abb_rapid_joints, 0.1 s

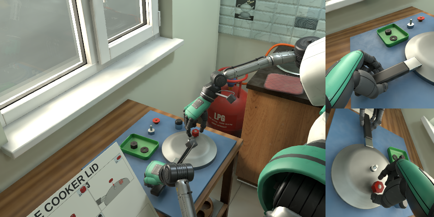R joints 107 47 -111 98 112 -42 -31, 521 -98 69, 0 -1 -100, 35 94 -1, 23, tips 15 21 125, 15 74 125, 6 43 74, -10 40 66, -21 39 59. L joints 13 40 -17 128 30 -70 53, 477 145 45, 9 -40 -91, -99 -13 -4, 26, tips 15 -25 124, 20 -67 126, 4 -66 125, -13 -65 121, -28 -64 109. Torso joints 231. Base. Camera -2 690 819, 54 -62 -56, -76 -64 -3
T_ROB_R: MoveAbsJ [106.8,47.4,-111.1,97.8,112.2,-41.7,-30.6], vmax, fine, tool0;
T_ROB_R: g_MoveTo 22.6;
T_ROB_R: Set_thumb [14.6,20.7,124.8];
T_ROB_R: Set_index [14.9,73.5,125.3];
T_ROB_R: Set_middle [6.0,43.0,74.1];
T_ROB_R: Set_ring [-10.1,40.2,65.9];
T_ROB_R: Set_little [-21.4,38.9,59.5];
T_ROB_L: MoveAbsJ [13.4,39.6,-16.9,128.2,30.1,-70.3,53.0], vmax, fine, tool0;
T_ROB_L: g_MoveTo 26.0;
T_ROB_L: Set_thumb [15.2,-25.1,124.3];
T_ROB_L: Set_index [20.2,-66.5,125.6];
T_ROB_L: Set_middle [4.1,-65.9,125.2];
T_ROB_L: Set_ring [-12.5,-65.2,121.3];
T_ROB_L: Set_little [-28.2,-63.7,109.2];
Set_torso [230.7];
Set_base [0.0,0.0,0.0];

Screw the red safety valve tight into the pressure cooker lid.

T_ROB_R: MoveAbsJ [98.9,42.6,-101.5,85.5,124.3,-58.3,-62.5], vmax, fine, tool0;
T_ROB_R: g_MoveTo 22.5;
T_ROB_R: Set_thumb [14.4,20.7,124.8];
T_ROB_R: Set_index [14.8,73.2,125.3];
T_ROB_R: Set_middle [5.8,43.4,73.8];
T_ROB_R: Set_ring [-10.2,40.5,65.1];
T_ROB_R: Set_little [-20.7,39.1,59.1];
T_ROB_L: MoveAbsJ [13.5,39.6,-17.0,128.1,30.3,-70.2,52.9], vmax, fine, tool0;
T_ROB_L: g_MoveTo 11.1;
T_ROB_L: Set_thumb [14.3,-56.1,113.3];
T_ROB_L: Set_index [19.7,-49.1,120.4];
T_ROB_L: Set_middle [4.7,-56.9,122.1];
T_ROB_L: Set_ring [-12.0,-62.7,120.4];
T_ROB_L: Set_little [-27.3,-61.7,108.8];
Set_base [-0.1,0.0,0.0];
